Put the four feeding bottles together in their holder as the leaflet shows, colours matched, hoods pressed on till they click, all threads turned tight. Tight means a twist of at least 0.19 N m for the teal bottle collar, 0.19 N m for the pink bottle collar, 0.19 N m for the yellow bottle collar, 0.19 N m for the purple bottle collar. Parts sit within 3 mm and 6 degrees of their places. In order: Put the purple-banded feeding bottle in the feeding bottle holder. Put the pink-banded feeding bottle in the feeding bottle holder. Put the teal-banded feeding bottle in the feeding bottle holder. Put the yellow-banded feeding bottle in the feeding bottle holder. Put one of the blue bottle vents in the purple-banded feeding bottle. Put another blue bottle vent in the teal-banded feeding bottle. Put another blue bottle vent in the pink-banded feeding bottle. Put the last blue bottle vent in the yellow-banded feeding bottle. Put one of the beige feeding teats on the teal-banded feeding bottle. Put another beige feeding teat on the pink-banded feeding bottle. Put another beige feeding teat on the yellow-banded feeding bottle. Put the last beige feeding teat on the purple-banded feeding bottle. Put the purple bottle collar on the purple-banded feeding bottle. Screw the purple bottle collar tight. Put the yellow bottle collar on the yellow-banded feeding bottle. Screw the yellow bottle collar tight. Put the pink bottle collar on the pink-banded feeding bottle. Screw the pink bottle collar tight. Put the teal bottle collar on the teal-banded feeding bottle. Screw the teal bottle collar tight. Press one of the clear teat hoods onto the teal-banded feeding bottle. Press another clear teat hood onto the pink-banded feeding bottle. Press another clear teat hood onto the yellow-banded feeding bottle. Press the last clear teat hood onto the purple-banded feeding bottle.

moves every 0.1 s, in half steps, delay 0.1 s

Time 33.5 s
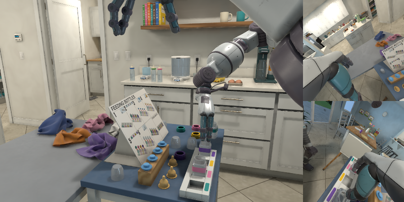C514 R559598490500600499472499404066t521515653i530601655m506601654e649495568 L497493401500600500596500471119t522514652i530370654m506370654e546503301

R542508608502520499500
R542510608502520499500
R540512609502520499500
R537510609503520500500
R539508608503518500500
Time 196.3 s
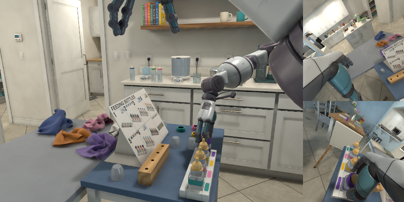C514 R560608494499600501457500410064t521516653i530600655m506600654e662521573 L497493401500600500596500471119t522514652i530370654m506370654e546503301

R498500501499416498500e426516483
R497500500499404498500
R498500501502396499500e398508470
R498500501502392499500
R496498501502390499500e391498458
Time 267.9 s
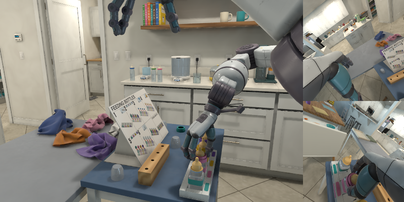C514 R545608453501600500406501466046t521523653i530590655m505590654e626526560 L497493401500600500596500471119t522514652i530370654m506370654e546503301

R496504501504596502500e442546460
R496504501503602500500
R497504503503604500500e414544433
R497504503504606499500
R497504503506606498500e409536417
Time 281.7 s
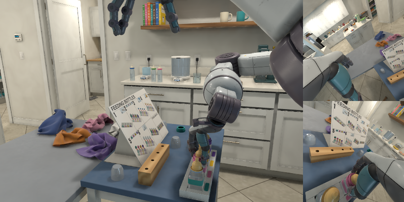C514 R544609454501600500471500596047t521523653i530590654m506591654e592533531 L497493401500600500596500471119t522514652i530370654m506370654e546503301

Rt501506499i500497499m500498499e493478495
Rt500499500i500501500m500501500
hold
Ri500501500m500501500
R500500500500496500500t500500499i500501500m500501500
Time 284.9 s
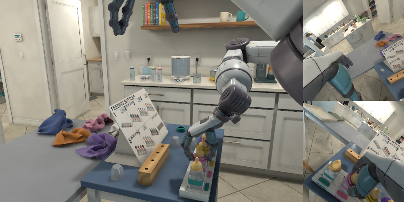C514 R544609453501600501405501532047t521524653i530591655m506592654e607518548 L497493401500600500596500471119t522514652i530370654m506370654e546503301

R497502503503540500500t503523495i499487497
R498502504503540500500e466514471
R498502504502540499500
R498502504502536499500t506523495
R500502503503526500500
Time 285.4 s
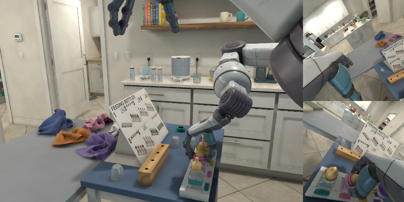C514 R544609453501600500421501561047t517523653i531590654m505591654e600521541 L497493401500600500596500471119t522514652i530370654m506370654e546503301

R500502503503518500500t509524496
R501500502500498500500
Rt512524496
hold
hold
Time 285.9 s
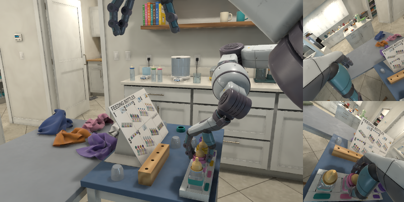C514 R544609453501600501423501564046t518524653i531590654m505591654e600522541 L497493401500600500596500471119t522514652i530370654m506370654e546503301

R498500501500504500500
Rt509520496i498490498m501493498
Rt504508499i499496499m500497499
R498498501t500499500i500501500m499500500
Rm500501500
Ri500501500m500501500
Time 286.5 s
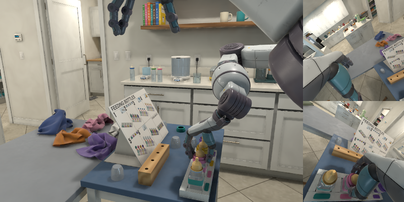C514 R544609453501600500424501565049t518521653i531591654m505591655e600522541 L497493401500600500596500471119t522514652i530370654m506370654e546503302

Rt501500500i500501500m500502500
Rt500499500i500502500m500503500
Rt501495500i500506500m500506500
R500496500t503491500i499510500m500508500
R500478500t503490500i499512500m501510500
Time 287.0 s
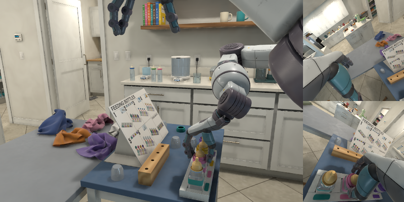C514 R544608453501600500425501566061t519517653i531597654m505598655e600522541 L497493401500600500596500471119t522514652i530370654m506370654e546503302

R500454500i499509500m501508500e504470505
R499444506i499505500e509462511
R500446516e517462517
R499456540500496500500
R497460567500492500500
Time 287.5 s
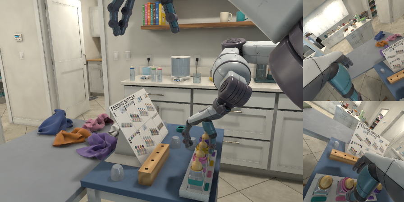C514 R543596458501600501423500564076t521510653i530606654m506606655e603514545 L496493400500600500596500471119t522514652i530370654m506370654e546503302

R499468594500484500500e592474569
R500472608499476498500e616474579
R501476615500472500500e631480582
R502482617498470501500e638492574
R501488618498468501500e640500564
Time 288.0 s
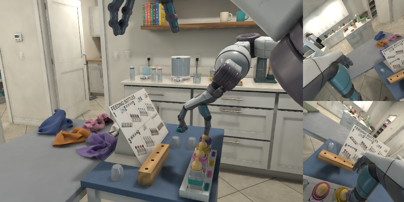C514 R543590483501600501412501548076t521510653i530606654m506606655e632509563 L497493401500600500596500471119t522514652i530370654m506370654e546503301

R501494618498468501500e637504554
R502502620498470501500e627508541
R505510617498470501500e616514532
R504516618498470501500e607512524
R507528616498470501500
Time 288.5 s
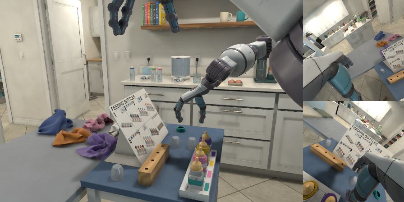C514 R544591513501600501403501522076t521510653i530606654m506606655e662511573 L497493401500600500596500471119t522514652i530370654m506370654e546503301

R506534611498470501500
R508544605498470501500
R506544599498472501500
R505544591498476501500
R504542584498478501500e523506502
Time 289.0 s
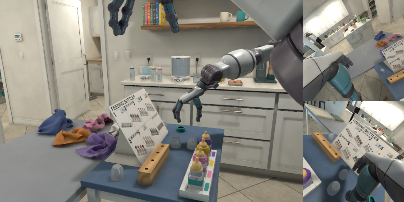C514 R545602541501600500400501495076t521510653i530606654m506606655e677516575 L497493401500600500596500471119t522514652i530370654m506370654e546503301

R503542580501478502500e511502501
R501540584501482502500
R498540592500486500500
R498546602
R492544607500496500500
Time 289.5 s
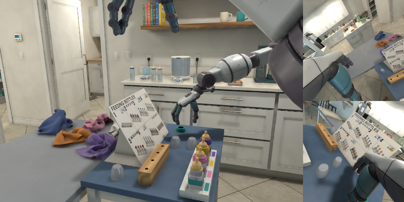C514 R545611561500600500401500483076t521510653i530606654m506606655e677518575 L497493401500600500596500471119t522514652i530370654m506370654e546503302

R491542600
R490538588e475512497
R492536563
R495534538
R500528513
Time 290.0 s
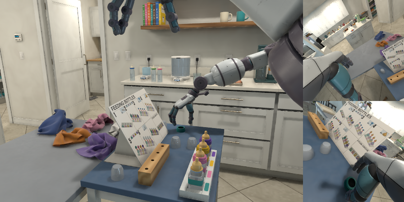C514 R543622581501600499402500482076t521510653i530606654m506606655e672522574 L497493401500600500596500471119t522514652i530370654m506370654e546503301

hold
R500500500
hold
hold
R494506499t501504500i500497500m500497500
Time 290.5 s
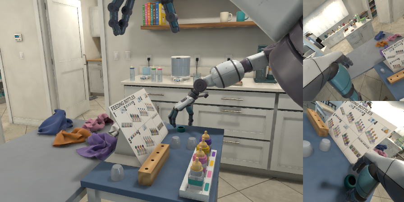C514 R543622581500600500402500482076t521510653i530606654m506606655e671523574 L497493401500600500596500471119t522514652i530370654m506370654e546503301

R489510499501500502500t501507500i500494500m500495500
R490518498m500495500
R494522499t500505500i500495500m500495500
R497526500t500504500i500495500m500495500
R497526500t500504500i500495500m500495500
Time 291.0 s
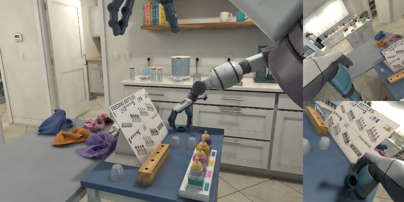C514 R541627581500600500402500482061t522517653i530599654m506599655e669524574 L497493401500600500596500471119t522514652i530370654m506370654e546503301

R500518500i500495500m500495500
Rt500504500i500495500m500495500
Ri500495500m500495500
Rt500504500i500495500m500495500
Rt500499500i500499500m500495500
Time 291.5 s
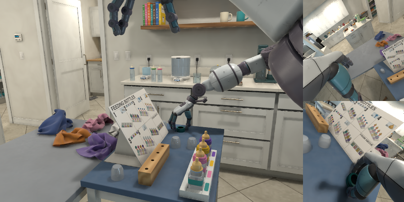C514 R541629581500600500402500482050t522521653i530592655m506592655e668525574 L497493401500600500596500471119t522514652i530370654m506370654e546503301

Rt500502500i500499500m500499500
Rt500510499i500495499m500498499
Rt501517497i500491498m500497498
Rt501518497i500489498m500495498
Rt501518497i500488498m500493498
hold
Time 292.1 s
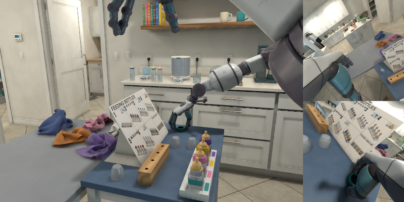C514 R541629581500600500402500482047t522523653i530591654m506591654e668525574 L497493401500600500596500471119t522514652i530370654m506370654e546503301

R499486496
R498464488
R498444468500494500500e513470503
R498434437502484499500
R496436413500472497500
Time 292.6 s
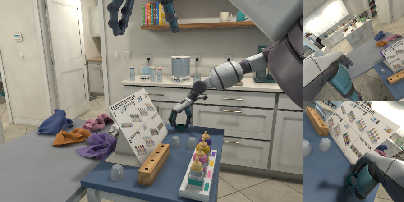C514 R541620574500600501402500478047t522523653i530590654m506590654e670521574 L497493401500600500596500471119t522514652i530370654m506370654e546503301

R495442399502460496500
R495448393502450496500
R494450389502444496500e469488497
R496454387500442497500e462488495
R495456386500440497500e452490492
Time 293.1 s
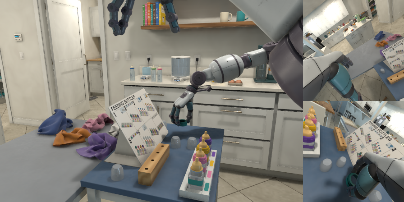C514 R540608551501600504417503444047t522523653i530590654m506590654e666518574 L497493401500600500596500471119t522514652i530370654m506370654e546503302

R495456386502440496500e446488490
R496460384502440496500e439492488
R496460384502440496500e437490487
R496462384503440497500e432490483
R495464383503440497500e423488478
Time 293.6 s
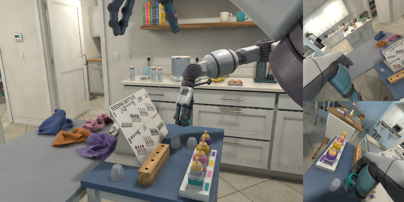C514 R540596519500600508461507408047t522523653i530590654m506590654e652515571 L497493401501600500596499471119t522514652i530370654m506370654e546503302

R495462383502440499500e423486475
R496464382502440499500e416488470
R498470380503442500500e411486464
R499480379503442500500e410490460
R500486379503442500500e408490454
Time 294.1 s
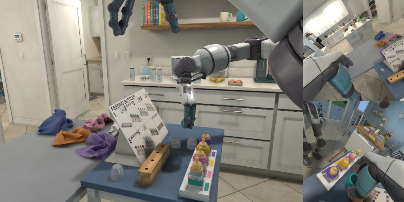C514 R539588490494599510511510401047t522523653i530590654m506590654e632512563 L497493401500600500596500471119t522514652i530370654m506370654e546503302

R502496379503440500500e402498446
R498496380503440500500e402498440
R498498380503442500500e402498433
R498500380503444503500e404498426
R499502382503448503500e410500424
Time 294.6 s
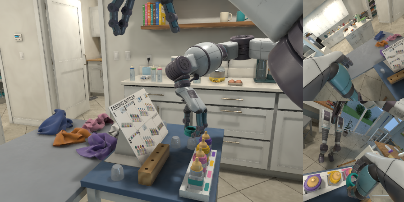C514 R539588459488599508558513420047t522523653i530590654m506590654e607511548 L496493401501600500596499471119t522514652i530370654m506370654e546503302

R498504383501456502500e416502422
R498510393500468500500e428506427
R498514412500482500500e445510442
R499526439498492501500e466512461
R503546469
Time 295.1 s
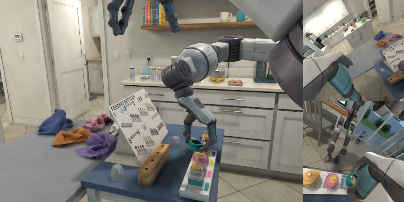C514 R538590436486599506576514437047t522523653i530590654m506590654e591513531 L496493401500600500596500471119t522514652i530370654m506370654e545504302

R501554492
R503564500
R498552501e497524497
Re497506497
R499506498501500502500
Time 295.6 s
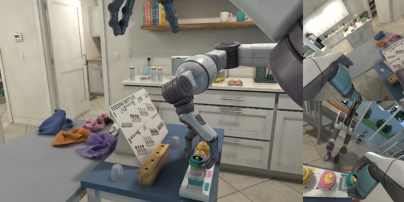C514 R538603434486599505576514437047t522523653i530590654m506590654e589519530 L497493401500600500596500471119t522514652i530370654m506370654e546503301

hold
hold
R504498502
R507500502
R506510501500498500500
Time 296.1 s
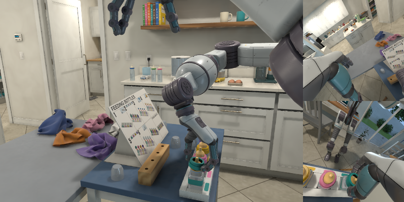C514 R539603434485599505576515437047t522523653i530590654m506590654e590519530 L497493401500600500596500471119t522514652i530370654m506370654e546503301

R503520500
R498520501
R493510504499500498500
R493506504496500493500
R491502502495500484500
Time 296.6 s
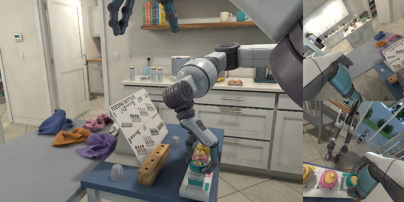C514 R539606434486599504577514438047t521523653i530590654m506590654e589522530 L497493401500600500596500471119t522514652i530370654m506370654e546503301

R493502501494500479500
R496502501492500481500
R498504501496500488500
R500506500
R502506499t502518497i499489498m500494499
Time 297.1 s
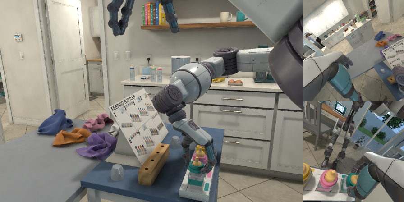C514 R538607434500600499578500437047t521523653i530590654m506590654e588527527 L496493401500600500596500471119t522514652i530370654m506370654e546503301

hold
hold
hold
hold
Re504520502
Re509546505
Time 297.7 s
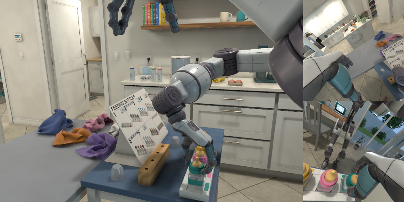C514 R538607434499600500578500437047t522523653i529590654m506590655e588528527 L497493401500600500596500471119t522514652i530370654m506370654e546503301

Re512562506
Re513566503
Re513566500
Re513568494
Re514568491
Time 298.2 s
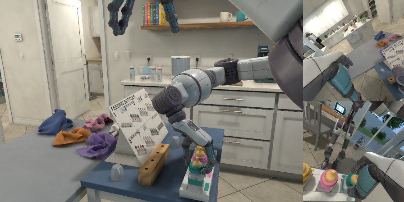C514 R538607434499600499578500437047t522523653i529590654m506590655e591544528 L497493401500600500596500471119t522514652i530370654m506370654e546503302

Re514566489
Re510554490
R501502502
hold
hold
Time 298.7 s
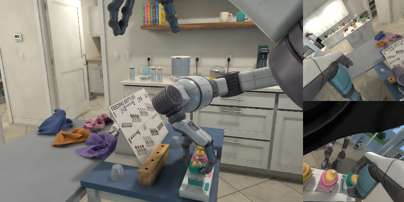C514 R538607434499600499578500437047t522523653i529590654m506590655e593554526 L497493401500600500596500471119t522514652i530370654m506370654e546503302

hold
R502504499502524499500
R500506497502550499500t502521496i500486497m501493498
R500506497500578500500t502522496
R502506499500596503500e568512568
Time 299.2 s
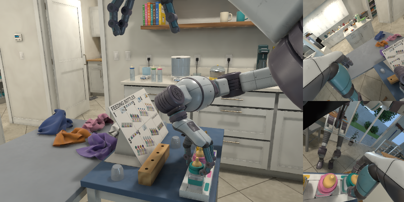C514 R538607433500600501556501417047t522523653i530590654m506590654e598556531 L497493401500600500596500471119t522514652i530370654m506370654e546503301

R503506497500602503500t502523495i499486497
R500506497498600501500
R499506498497594503500e564500553
R499506498497590503500
R502506499500586503500e547516529
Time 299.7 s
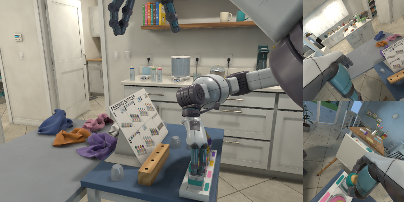C514 R538607433500600501475501403047t521523653i529590654m506590654e614556545 L497493401500600500596500471119t522514652i530370654m506370654e546503301

R499506498500584503500
R499506498500584503500
R499506498501584502500
R499506498501588502500
R497506500501592502500
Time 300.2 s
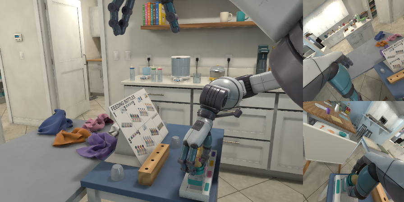C514 R538607432501600501416501446047t521523653i529590654m506590654e619564546 L497493401500600500596500471119t522514652i530370654m506370654e546503301

R497506500501600502500
R497506500504606502500e456556430
R497506500506608501500
R498506501506602501500e441550406
R498506501504586499500
